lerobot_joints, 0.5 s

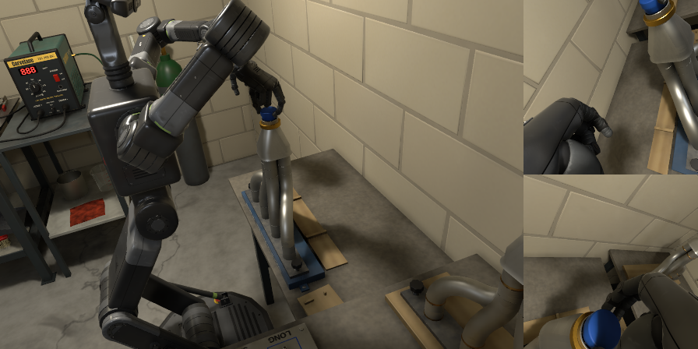R joints 134 19 -104 119 -78 99 -44, 346 -77 434, 0 2 -100, 70 -71 -1, 38, tips 16 19 124, 25 72 126, 6 70 125, -10 43 56, -22 42 51. L joints 134 68 -117 129 104 -56 13, 354 193 396, -3 0 -100, -69 72 2, 36, tips 15 -12 124, 15 -81 125, 6 -44 74, -10 -40 66, -21 -39 59. Torso joints 368. Base. Camera 69 -1062 876, 19 82 -53, 94 -31 -13
{"right_j1.pos": 134.3, "right_j2.pos": 18.8, "right_j3.pos": -104.5, "right_j4.pos": 119.4, "right_j5.pos": -77.6, "right_j6.pos": 99.0, "right_j7.pos": -43.5, "right_grip.pos": 39, "right_thumb_x.pos": 16.2, "right_thumb_y.pos": 18.9, "right_thumb_z.pos": 124.4, "right_index_x.pos": 24.6, "right_index_y.pos": 72.5, "right_index_z.pos": 125.6, "right_middle_x.pos": 6.4, "right_middle_y.pos": 70.4, "right_middle_z.pos": 125.1, "right_ring_x.pos": -10.0, "right_ring_y.pos": 43.0, "right_ring_z.pos": 55.8, "right_little_x.pos": -21.8, "right_little_y.pos": 41.6, "right_little_z.pos": 51.3, "left_j1.pos": 133.8, "left_j2.pos": 68.1, "left_j3.pos": -116.9, "left_j4.pos": 128.9, "left_j5.pos": 103.7, "left_j6.pos": -56.4, "left_j7.pos": 13.3, "left_grip.pos": 37, "left_thumb_x.pos": 14.9, "left_thumb_y.pos": -11.7, "left_thumb_z.pos": 124.3, "left_index_x.pos": 14.9, "left_index_y.pos": -81.4, "left_index_z.pos": 125.3, "left_middle_x.pos": 6.3, "left_middle_y.pos": -43.6, "left_middle_z.pos": 74.1, "left_ring_x.pos": -9.9, "left_ring_y.pos": -40.2, "left_ring_z.pos": 65.7, "left_little_x.pos": -21.0, "left_little_y.pos": -38.7, "left_little_z.pos": 59.2, "t1.pos": 368.1, "forward.pos": 0.0, "left.pos": 0.0, "turn_left.pos": 0.0}

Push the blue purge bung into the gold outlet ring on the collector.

{"right_j1.pos": 133.6, "right_j2.pos": 18.5, "right_j3.pos": -105.0, "right_j4.pos": 120.0, "right_j5.pos": -78.3, "right_j6.pos": 98.5, "right_j7.pos": -42.5, "right_grip.pos": 23, "right_thumb_x.pos": 20.0, "right_thumb_y.pos": 56.0, "right_thumb_z.pos": 111.3, "right_index_x.pos": 22.0, "right_index_y.pos": 52.0, "right_index_z.pos": 119.8, "right_middle_x.pos": 5.7, "right_middle_y.pos": 52.2, "right_middle_z.pos": 118.2, "right_ring_x.pos": -10.1, "right_ring_y.pos": 43.3, "right_ring_z.pos": 55.6, "right_little_x.pos": -21.1, "right_little_y.pos": 40.7, "right_little_z.pos": 52.0, "left_j1.pos": 133.8, "left_j2.pos": 68.2, "left_j3.pos": -116.9, "left_j4.pos": 128.9, "left_j5.pos": 103.7, "left_j6.pos": -56.4, "left_j7.pos": 13.2, "left_grip.pos": 37, "left_thumb_x.pos": 15.4, "left_thumb_y.pos": -11.4, "left_thumb_z.pos": 124.3, "left_index_x.pos": 15.2, "left_index_y.pos": -81.6, "left_index_z.pos": 125.3, "left_middle_x.pos": 6.3, "left_middle_y.pos": -43.6, "left_middle_z.pos": 73.8, "left_ring_x.pos": -10.0, "left_ring_y.pos": -40.1, "left_ring_z.pos": 65.8, "left_little_x.pos": -20.7, "left_little_y.pos": -38.7, "left_little_z.pos": 59.2, "t1.pos": 368.1, "forward.pos": 0.0, "left.pos": 0.0, "turn_left.pos": 0.0}
